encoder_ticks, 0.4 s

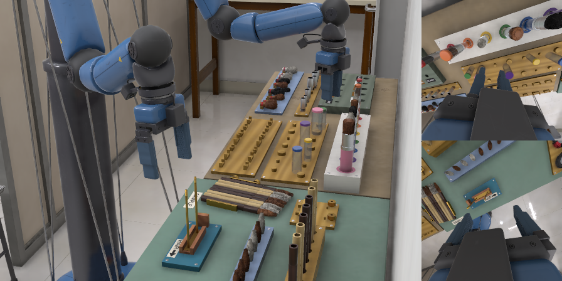R joints 23 19 99 3 -111 -22, 520 -390 200, 12 0 -99, 0 -100 0, 94. L joints 8 22 85 0 -106 -17, 559 282 144, 0 1 -100, -15 -99 -1, 30. Torso joints 832. Base. Camera 1201 -1242 704, -52 76 -39, 83 56 -2
2307,2259,3177,2078,780,1800,94,2136,2295,3010,2043,840,1858,30,832,0,0,2048

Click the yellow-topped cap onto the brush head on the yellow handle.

2308,2260,3176,2079,780,1800,94,2003,2289,2992,2048,861,2035,30,832,0,0,2048
